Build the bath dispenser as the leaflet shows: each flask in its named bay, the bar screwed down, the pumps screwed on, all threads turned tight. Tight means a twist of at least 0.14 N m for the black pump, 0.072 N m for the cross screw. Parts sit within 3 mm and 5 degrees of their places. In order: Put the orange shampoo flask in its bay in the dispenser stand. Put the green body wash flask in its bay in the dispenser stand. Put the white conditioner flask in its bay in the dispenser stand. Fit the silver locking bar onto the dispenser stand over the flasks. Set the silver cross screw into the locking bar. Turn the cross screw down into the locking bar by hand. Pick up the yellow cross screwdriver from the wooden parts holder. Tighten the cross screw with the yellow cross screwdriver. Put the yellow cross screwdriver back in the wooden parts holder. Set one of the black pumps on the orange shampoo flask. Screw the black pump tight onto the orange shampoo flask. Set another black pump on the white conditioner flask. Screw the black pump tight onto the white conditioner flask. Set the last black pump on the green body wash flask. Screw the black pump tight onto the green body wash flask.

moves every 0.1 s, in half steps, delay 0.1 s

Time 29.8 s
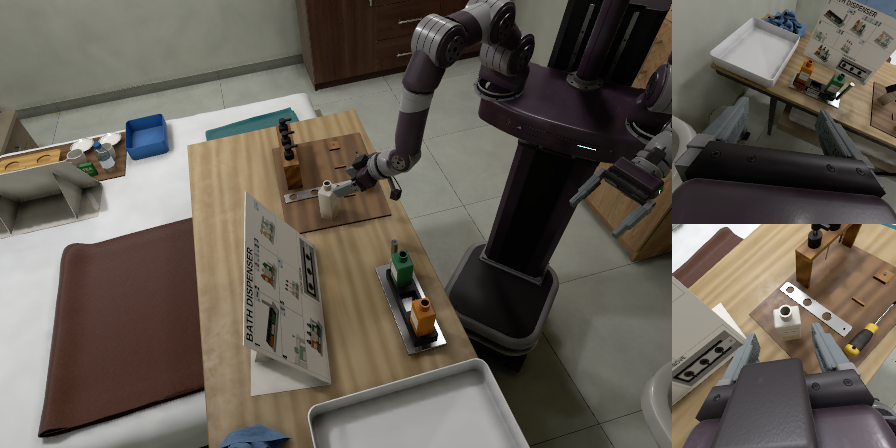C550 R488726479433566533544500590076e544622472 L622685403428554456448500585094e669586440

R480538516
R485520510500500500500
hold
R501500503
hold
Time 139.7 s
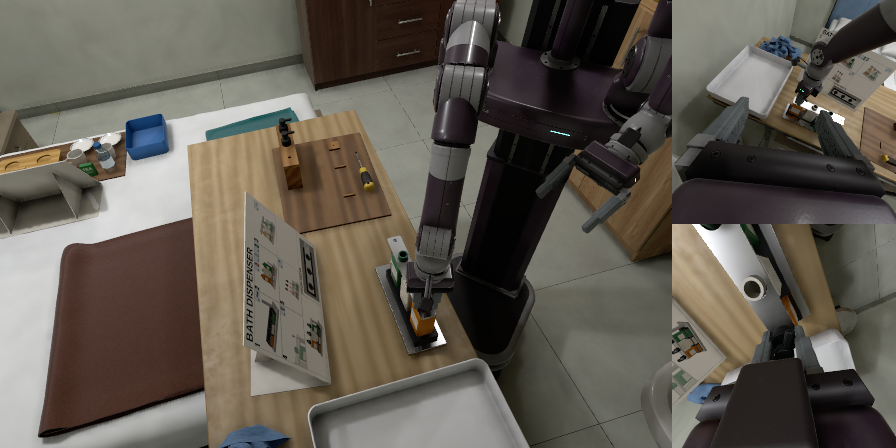C550 R536728382500600500600500494031e549618426 L594660388428554456448500585094e640561426

R497500501500500500540
R498498504499500502527
hold
R503498504500484500500
R501498503500454500500
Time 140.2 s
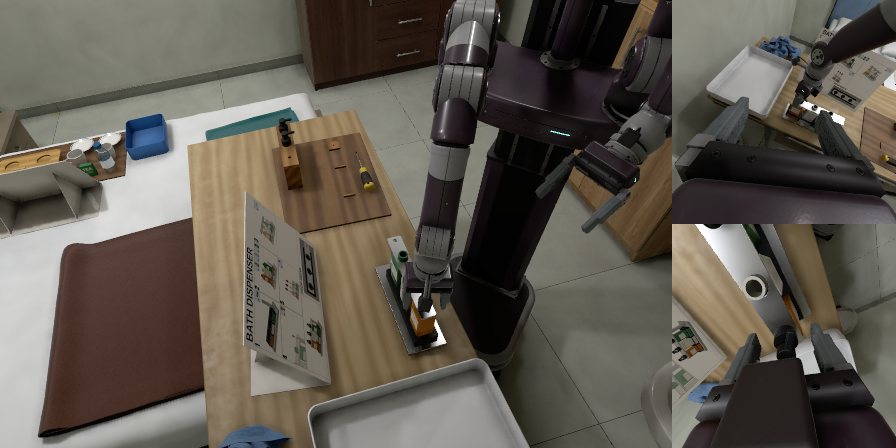C550 R536728382500600500600500495072e549618426 L594660388428554456448500585094e640561426

R501498503500426500500
R501498503500404500500
R501500503500394500500
R499498502500392500500
R499498502500392500500
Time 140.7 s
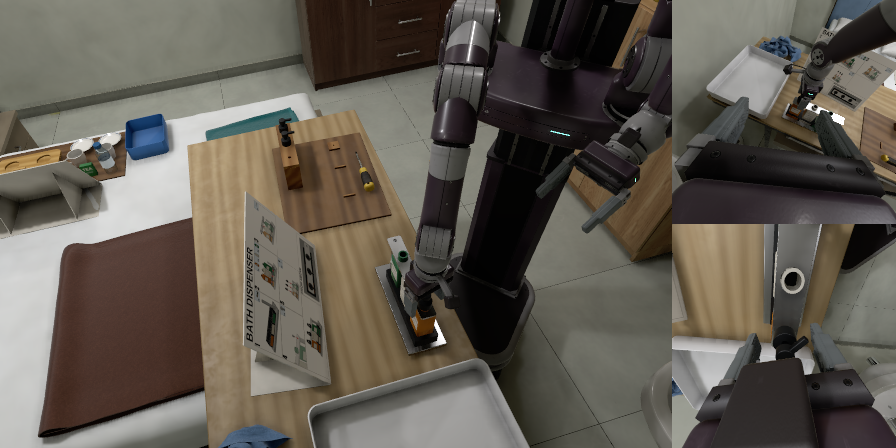C550 R536728382500600500566500575072e549618427 L594660388428554456448500585094e640561426

R501498503500394500500
R501498503500394500500
R501498503500392500500
R499498502500390500500
R501498503500390500500
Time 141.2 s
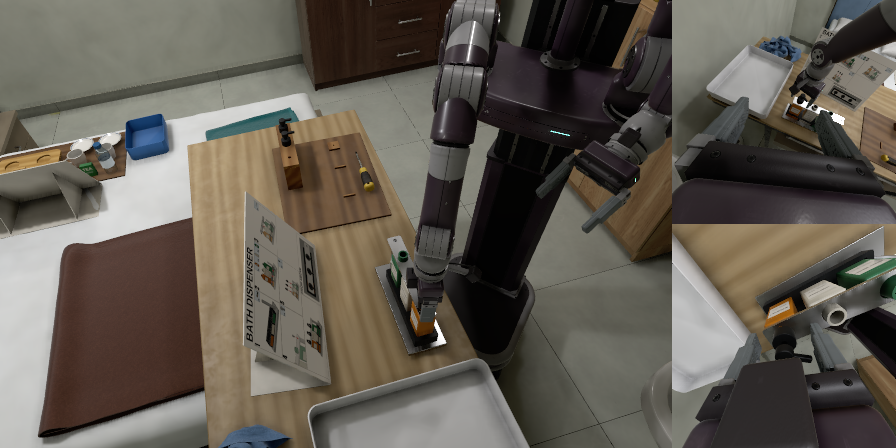C550 R536728382501600500473500596072e549619427 L594660388428554456448500585094e640561426

R501498503500392500500
R501498503499392502500 L501498503
R499498502499390502500
R501498503500392500500
R501500503500392500500
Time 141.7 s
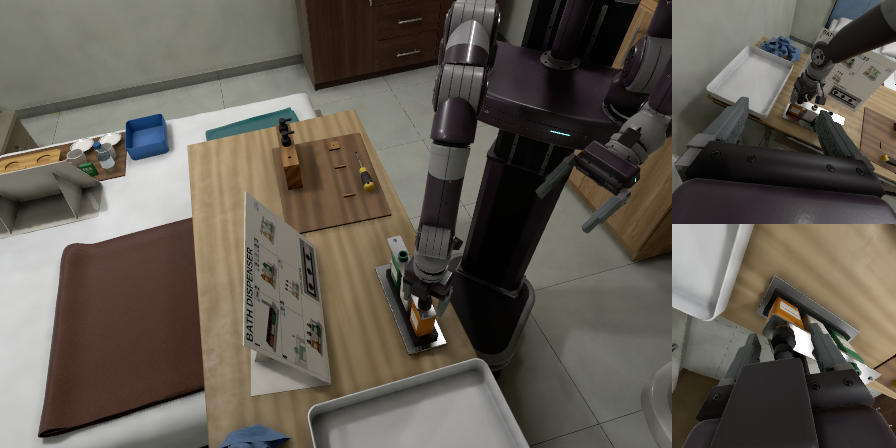C550 R536728382501600499404501529072e549618427 L594660388428554456448500585094e640561426

R499500502500392500500
R499498502502392501500
R501498503501392503500
R501498503499392502500
R501498503500392500500
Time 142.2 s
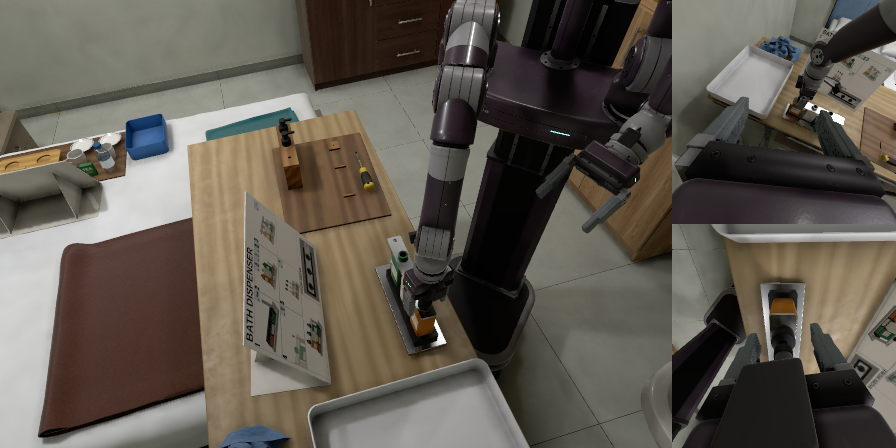C550 R536728382500600500425500434072e549619426 L594660388428554456448500585094e640561426

R501498503500392500500
R499498502500394500500
R499498502500392500500
R501498503500390500500
R501498503500394500500
